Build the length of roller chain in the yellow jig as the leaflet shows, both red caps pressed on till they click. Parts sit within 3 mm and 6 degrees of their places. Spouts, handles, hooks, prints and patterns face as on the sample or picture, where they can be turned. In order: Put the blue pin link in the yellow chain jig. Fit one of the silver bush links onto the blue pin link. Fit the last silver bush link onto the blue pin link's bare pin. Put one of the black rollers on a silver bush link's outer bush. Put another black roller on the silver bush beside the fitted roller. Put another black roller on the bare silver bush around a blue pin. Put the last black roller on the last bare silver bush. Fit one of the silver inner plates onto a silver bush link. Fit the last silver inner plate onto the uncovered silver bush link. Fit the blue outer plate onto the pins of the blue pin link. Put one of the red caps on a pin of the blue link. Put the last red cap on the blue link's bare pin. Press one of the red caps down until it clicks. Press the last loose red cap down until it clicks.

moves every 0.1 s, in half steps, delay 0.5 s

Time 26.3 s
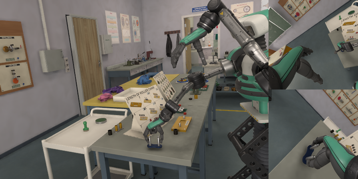C512 R516627511500600500403500523054t516512624i524580625m506582625r490540560l479539554e593559574 L552519454499600500598501482096t515512623i521394624m504394625r487393622l472396602e600530393

R562494579499460499500r499501499l500501499e568480600
R563498580500460497500e574480592
R562498582501460499500e578478581
R561498580500460500500
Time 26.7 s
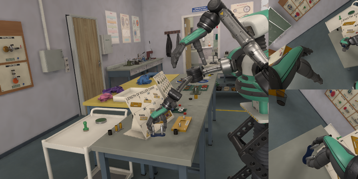C512 R525617523500600501400500498054t516512624i524580625m506582625r490541557l479540552e599553597 L552519454499600500598501482096t515512623i521394624m504394625r487393622l472396602e600530393

R561498580499460499500
R561500580499460499500
R561500580501460499500
R561500580501460499500
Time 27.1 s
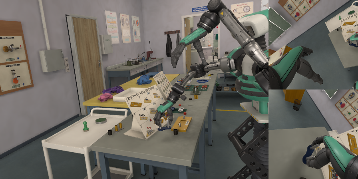C512 R537616539500600501404500471054t515512624i524580625m506582625r490542556l478541551e614549616 L552519454499600500598501482096t515512623i521394624m504394625r487393622l472396602e600530393

R561502580499460499500
R561506580499460499500
R558510580500460500500
R558516580501460499500
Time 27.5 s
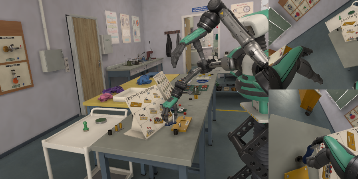C512 R549616556500600500416500446054t515512624i524580625m506582625r490542556l478541551e631545627 L552519454499600500598501482096t515512623i521394624m504394625r487393622l472396602e600530393

R555524574500462497500
R543536558499468499500
R527546538500474500500
R513540517t499512499r500501499l500501500
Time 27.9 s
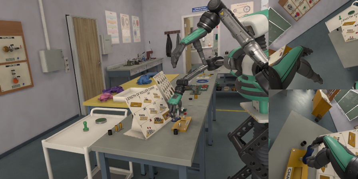C512 R561617572499600500434500425054t515512624i524580625m506582625r490542556l478541551e646543633 L552519454499600500598501482096t515512623i521394624m504394625r487393622l472396602e600530393

R505528506501494499500
R500514500
hold
hold
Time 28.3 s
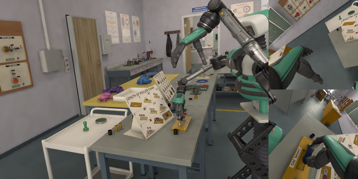C512 R571623585499600500454500411054t515512624i524580625m506582625r490542556l478541551e653544634 L552519455499600500598501482096t515512623i521394624m504394625r487393622l472396602e600530393

hold
hold
hold
hold
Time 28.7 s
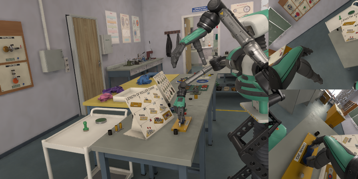C512 R571628587500600500458500409054t514512624i524580625m506582625r490543556l478542551e651545634 L552519454499600500598501482096t515512623i521394624m504394625r487393622l472396602e600530393

R501502501
R501506504499502499500
hold
R501502501
R500504500t502512499m501493499
R500506500
R500508500
R500508500
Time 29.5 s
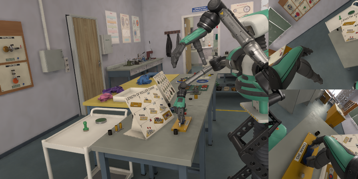C512 R572629587501600500457500409054t514512624i524580625m506582625r490543556l478542551e651546633 L552519454499600500598501482096t515512623i521394624m504394625r487393622l472396602e600530393

R500506500
hold
hold
R501502499
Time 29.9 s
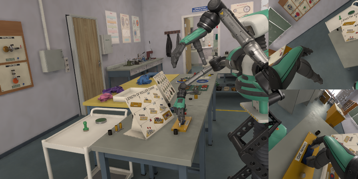C512 R572630587501600500457500410054t515512624i524580625m506582625r490543556l478542551e651546633 L552519454499600500598501482096t515512623i521394624m504394625r487393622l472396602e600530393

R500506500501498501500
hold
hold
hold
Rt500509499i499497500m500495499
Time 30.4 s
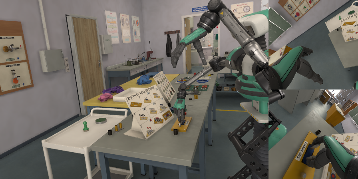C512 R572631587500600500457500410054t516512624i524580625m506582625r490543556l478542551e651546633 L552519454499600500598501482096t515512623i521394624m504394625r487393622l472396602e600530393

Rt500503500i500499500m500498500
Rt500499500i500501500m500501500
R501502501t500499500m500501500
R501492501t500498500i500502500m500502500
R500478500t500498500i500503500m500502500
R500452500t500495500i500507500m500506500r500499502l500499501
R501434499t500490500i500511500m500510500
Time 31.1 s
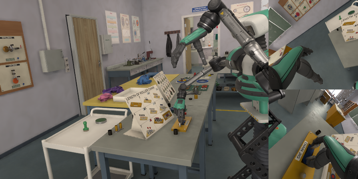C512 R571632587500600500458500409055t516511624i524581625m506582625r490543556l478542551e651547633 L552519454499600500598501482096t515512623i521394624m504394625r487393622l472396602e600530393

R503428500t500489500i499511500m500510500r500500505l501498505
R501438499r500499504l501499503
R500454500r500499507l501499505
R500472500i500501500l501499504
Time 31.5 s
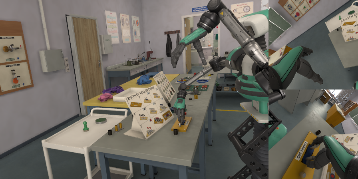C512 R572629587500600500458500409060t516509624i524584625m506585625r490543556l478542551e652545634 L552519455499600500598501482096t515512623i521394624m504394625r487393622l472396602e600530393

R500486500r500499504l501499504
Rr500500502l500500502
Rr500500501l500500501
R500500500
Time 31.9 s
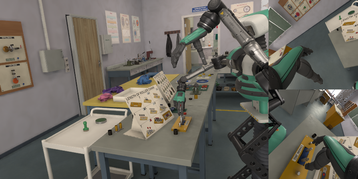C512 R572616587499600501458500409083t515498624i523595625m506596625r490541561l478540555e656542634 L552519454499600500598501482096t515512623i521394624m504394625r487393622l472396602e600530393

hold
B501497499
B505489496
B510477492
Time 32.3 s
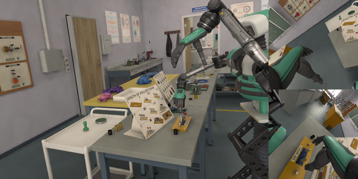C512 R572613587500600500458500409084t515497624i523596625m506596625r490540566l479539559e656542634 L552519454499600500598501482096t515512623i521394624m504394625r487393622l472396602e600530393

B515465487
B520454483
B523445479
B525439477
B526437476
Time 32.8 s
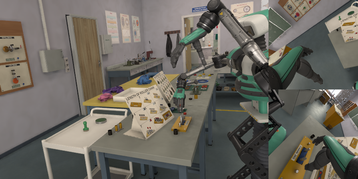C512 R572612591500600501457501410084t515497624i523596625m506596625r490540566l479539559e656542639 L551519458499600501598501481096t515512623i521394624m504394625r487393622l472396602e597530398

B526438477
B524441478
B522447480
B519455483
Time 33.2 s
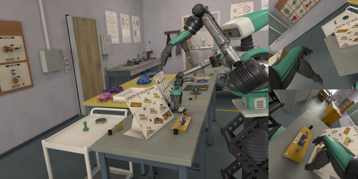C512 R571613619500600501452500412084t515497624i523596625m506596625r490540566l479539559e659542661 L543519488499600500597501476096t515512623i521394624m504394625r487393622l472396602e587530424

B515466487
B510478492
hold
hold
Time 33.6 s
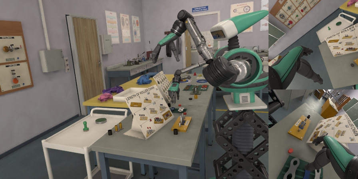C512 R574613651500600500447500415084t515497624i523596625m506596625r490540566l479539559e663542686 L537519522499600500595501470096t515512623i521394624m504394625r487393622l472396602e577530454

hold
hold
hold
hold
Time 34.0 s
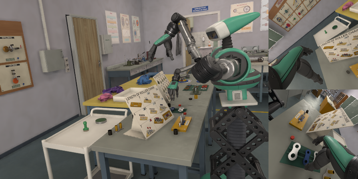C512 R575614664500600500445500417084t515497624i523596625m506596625r490540566l479539559e665542697 L535519537499600500594501467096t515512623i521394624m504394625r487393622l472396602e572530467

hold
hold
hold
hold
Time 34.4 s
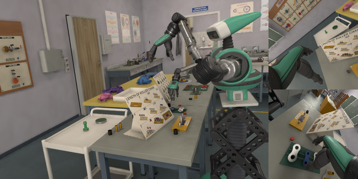C512 R575613662500600501445500417084t515497624i523596625m506596625r490540566l479539559e665542696 L535519534499600501595501467096t515512623i521394624m504394625r487393622l472396602e573530466

hold
R490500510500504500500
R478500520500508500500
R456498538500518500500
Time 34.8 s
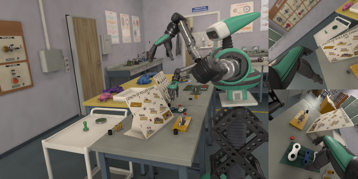C512 R575613663500600500445500417084t515497624i523596625m506596625r490540566l479539559e665542696 L535519535499600500594501467096t515512623i521394624m504394625r487393622l472396602e573530467

R437498553500526500500
R421500565500532500500
R414502572500534500500
R411504577500536500500
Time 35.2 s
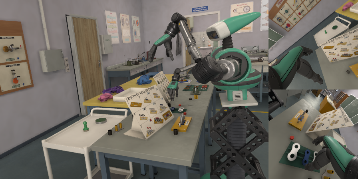C512 R573613664500600500443500418084t515497624i523596625m506596625r490540566l479539559e664542696 L535519535499600500594501467096t515512623i521394624m504394625r487393622l472396602e573530466

R411508577501536501500e430506492
R414516575501534501500
R420524569501534501500
R439538551501530501500
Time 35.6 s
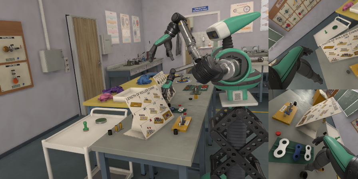C512 R558613676501600500427500431084t515497624i524596625m506596625r490540566l479539559e655545696 L535519535499600500594501467096t515512623i521394624m504394625r487393622l472396602e573530466

R461546534503524500500
R481542518
R494530505
R499514501
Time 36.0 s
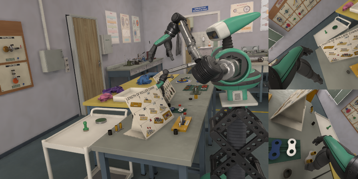C512 R541617691501600499413500451084t515497624i524596625m506596625r490540566l479539559e640547693 L535519535499600500595501467096t515512623i521394624m504394625r487393622l472396602e573530467

hold
hold
R501500499
hold
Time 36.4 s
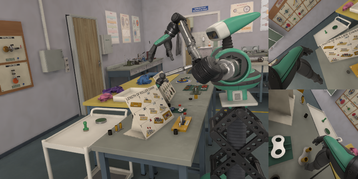C512 R535625695501600500408501460084t515497624i524596625m506596625r490540566l479539559e634551691 L535519535499600500594501467096t515512623i521394624m504394625r487393622l472396602e573530467

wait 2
R500516500499502501500t500505500i500495500m500495500
R500534500t500505501i500498500m500498500
R500542500t499502500i500499500
R500536500t499502500i500499500m500499500
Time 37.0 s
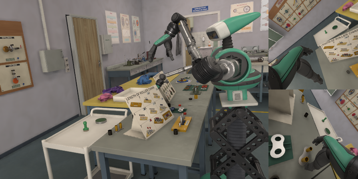C512 R535625695501600500408501460084t515497624i524596625m506596625r490540566l479539559e634551691 L535519535499600500594501467096t515512623i521394624m504394625r487393622l472396602e573530467

R500520500t500506500i500496500m500496500r500500499l500500499
Rt500501500i500499500m500499500r500499500l501500500
Rt500505500i500497500m500497500r500500499l500500499
R501500499t500498500i501500500m500501500r500500501l500500501
hold
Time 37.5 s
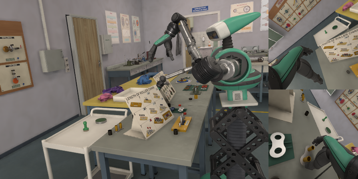C512 R535632695500600500408500461077t515501625i523594625m506594625r490540566l479539559e633555689 L535519535499600500594501467096t515512623i521394624m504394625r487393622l472396602e573530467

Rt500503500i500495500m500495500
Rt500503500m500495500
Rt500503500m500495500
Rt500503500i500497500m500496500
hold
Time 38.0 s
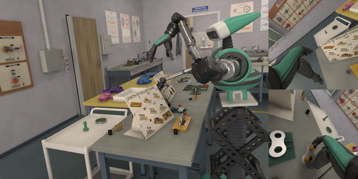C512 R535633695500600500408500461072t515504625i524591625m506591625r490540566l478539560e633555689 L535519535499600500594501467096t515512623i521394624m504394625r487393622l472396602e573530467

Rt500501500i500499500m500499500
Rt500505500i500497500m500498500r500500498l501500499
Rt500510500i499495500m500496499r500500497l501500497
R500492500t500511500m500495499r500500497
R500480500t501512499i499493500m500494499r500500497l501500497
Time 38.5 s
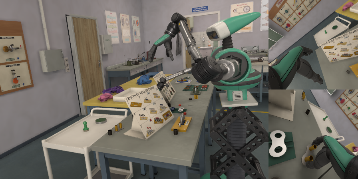C512 R535634695500600500408500461063t515507625i524585625m506585625r490540566l479539560e633555689 L535519535499600500594501467096t515512623i521394624m504394625r487393622l472396602e573530467

R500454500r500500497l501500497
R500426500r500500497e518462513
R504402496r500500497l500500498e522452518
R509392489500496500500t500510500r500500497l500500498e526452517
R522410471500488500500
R539440445500478500500t500509500i499495500r500501498l500501498
